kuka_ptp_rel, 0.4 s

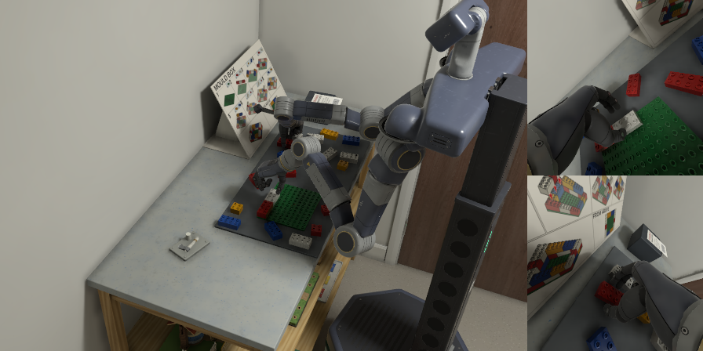R joints -17 53 -17 41 -23 -99 98, 611 -106 32, 0 0 -100, 28 -96 0, 39, tips 15 19 125, 24 74 126, 7 74 125, -10 40 66, -21 39 60. L joints 50 20 -65 109 2 -84 28, 482 192 63, 0 1 -100, -99 -15 0, 38, tips 15 -20 125, 24 -74 126, 6 -74 125, -10 -40 66, -21 -39 59. Torso joints 603. Base. Camera -300 1441 1269, 43 -66 -62, -83 -56 3

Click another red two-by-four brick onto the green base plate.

R: PTP_REL {A1 -0.13, A2 -0.02, A3 0.04, A4 -0.75, A5 0.02, A6 0.63, A7 0.39}
R: GRIP(14.0)
R: SET_thumb({thumb_x 0.0, thumb_y 8.7, thumb_z 0.0})
R: SET_index({index_x 0.0, index_y -10.4, index_z 0.1})
R: SET_middle({middle_x 0.0, middle_y -8.9, middle_z 0.9})
L: PTP_REL {A1 2.69, A2 2.83, A3 4.88, A4 -1.42, A5 13.64, A6 2.23, A7 -17.65}
L: GRIP(38.6)
